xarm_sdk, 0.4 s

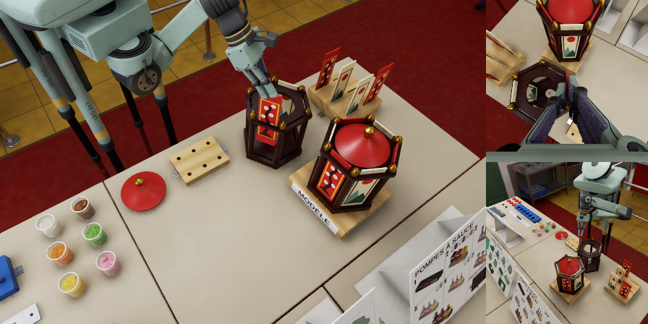R 621 107 313, 52 11 -84, 22 -98 1, 3. Base. Camera 929 -416 902, -32 44 -84, 79 61 2
arm.set_servo_cartesian([621.2, 107.0, 313.4, 179.6, -32.4, 12.9])
arm.set_gripper_position(24)
base.move(0.0, 0.0, 0.0)

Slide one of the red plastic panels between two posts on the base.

arm.set_servo_cartesian([621.0, 106.4, 246.1, 179.4, -32.2, 12.9])
arm.set_gripper_position(0)
